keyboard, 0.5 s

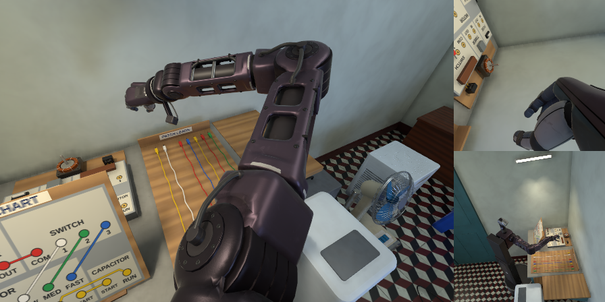R -250 315 530, -25 75 61, -97 -21 -14, 12, tips 12 23 105, 13 57 105, 5 37 62, -8 34 55, -18 33 50. Base. Head -80 42. Camera 605, -1 67 74, 100 1 0

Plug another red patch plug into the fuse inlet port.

> a3 f1 s1 B 0 0 -0.1
